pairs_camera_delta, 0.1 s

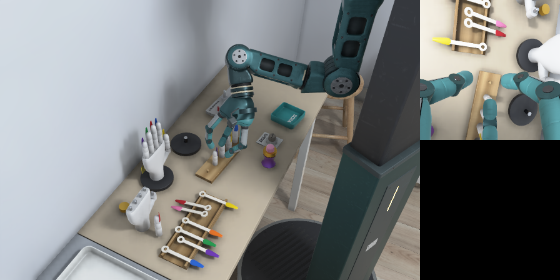R 29 15 1201, -39 79 47, -65 -60 47, 38, tips 0 -33 153, 21 12 153, -21 12 153. Base. Camera 997, 0 -72 -69

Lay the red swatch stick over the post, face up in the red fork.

position x=-17 y=+46 z=-26 rotation rx=-1.5 ry=+6.9 rz=-9.4 grip=-10 thumb thumb_x=+0 thumb_y=+3 thumb_z=-1 index index_x=-5 index_y=-3 index_z=-2 middle middle_x=+5 middle_y=-3 middle_z=-2
